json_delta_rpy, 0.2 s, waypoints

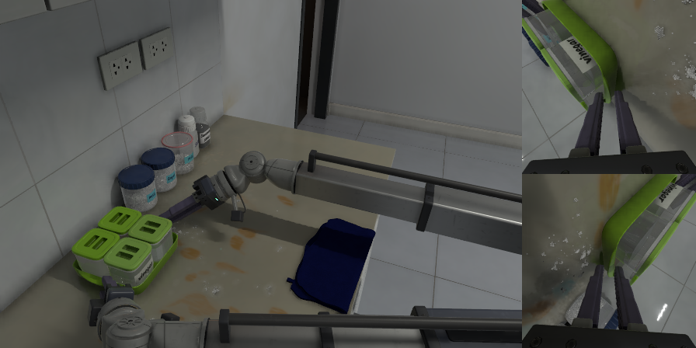R 668 661 34, 8 90 -44, -38 43 82, 16. L 516 800 35, 89 15 -43, -46 34 -82, 16. Camera -50 722 639, 76 -31 -57, -38 -93 1

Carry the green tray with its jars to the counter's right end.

{"right": {"position": {"x": -0.2, "y": 8.6, "z": -2.7}, "rotation": {"roll": -1.0, "pitch": -1.2, "yaw": -0.5}}, "left": {"position": {"x": 9.8, "y": 0.0, "z": -2.9}, "rotation": {"roll": 1.0, "pitch": 1.2, "yaw": 0.5}}}
